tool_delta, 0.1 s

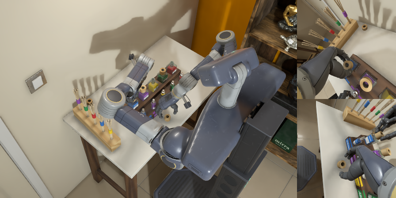R 119 1334 903, 13 99 2, -98 14 -16, 56, tips 15 11 124, 23 82 125, 6 82 126, -10 41 66, -22 39 59. L -62 1245 940, 20 97 11, 85 -23 48, 29, tips 15 -25 125, 24 -69 126, 6 -70 126, -10 -40 66, -21 -39 59. Base. Camera 1382, 1 80 60, 100 -1 0

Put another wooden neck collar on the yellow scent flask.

R500500500500500500501t500500500i500500500r500500500l500500500 L500500500500500500484t501488497i499506498m499508498r500500498l500500499 B500500500
